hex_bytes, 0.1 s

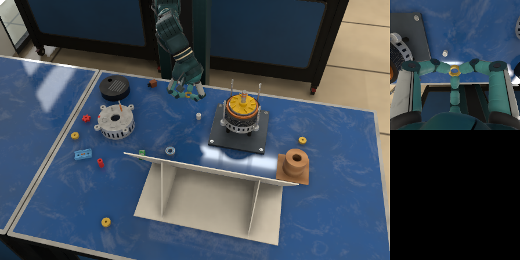R -32 865 842, -1 100 0, -73 0 68, 19, tips 0 -19 135, 16 9 135, -15 8 135. Base. Camera 981, -1 78 63, 100 1 0

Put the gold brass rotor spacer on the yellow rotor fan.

78C70A7317FE80376AF8C800800800800800800800800800800800800
